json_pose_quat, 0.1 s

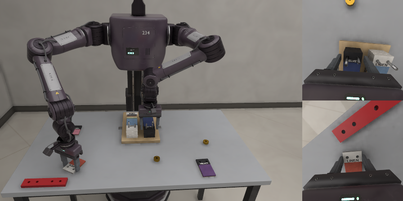R 507 -311 855, 0 0 -100, -50 -87 0, 57. L 313 46 914, 0 0 -100, 0 -100 0, 70. Base. Camera 1225 -48 1553, -88 9 -47, 9 100 3
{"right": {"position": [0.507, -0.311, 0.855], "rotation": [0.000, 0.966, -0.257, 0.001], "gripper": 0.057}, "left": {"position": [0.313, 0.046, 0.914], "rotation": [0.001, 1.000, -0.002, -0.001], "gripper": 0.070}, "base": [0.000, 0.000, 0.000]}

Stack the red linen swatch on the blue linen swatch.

{"right": {"position": [0.507, -0.310, 0.875], "rotation": [-0.001, 0.967, -0.254, 0.001], "gripper": 0.048}, "left": {"position": [0.313, 0.045, 0.933], "rotation": [0.002, 1.000, -0.002, 0.000]}}
